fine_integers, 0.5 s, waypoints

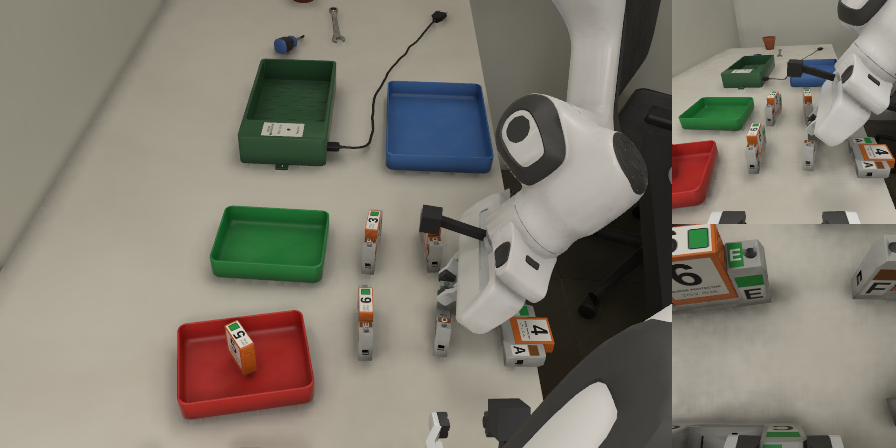R 458 74 52, 62 6 -78, 11 -99 1, 22. L 409 364 171, 34 -94 -8, -94 -33 -7, 36. Camera 426 741 717, 20 -73 -65, -96 -27 0
45781,7420,5226,-29342,-1701,-10200,2153,40875,36393,17108,15048,-11378,14545,3569

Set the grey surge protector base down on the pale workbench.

45733,7405,5325,-29310,-1680,-10201,3953,40875,36385,17111,15045,-11383,14543,3569
